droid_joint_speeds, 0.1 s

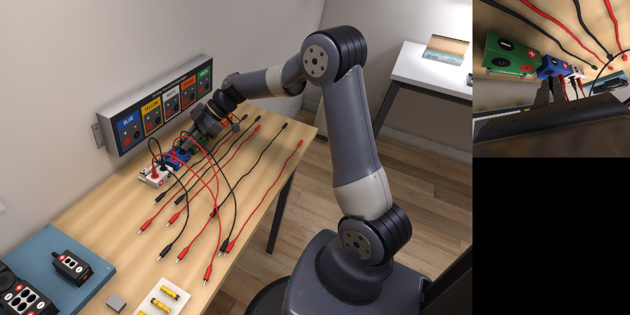R joints 22 41 80 52 61 -106, 603 -55 58, 40 58 -71, -83 56 -1, 10. Torso joints 361. Base. Camera 146 486 625, 35 -67 -66, -86 -51 7

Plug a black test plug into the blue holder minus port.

[-0.02, 0.05, 0.03, 0.00, -0.07, -0.05, 1.00, 0.000, 0.000, 0.000, 0.00]
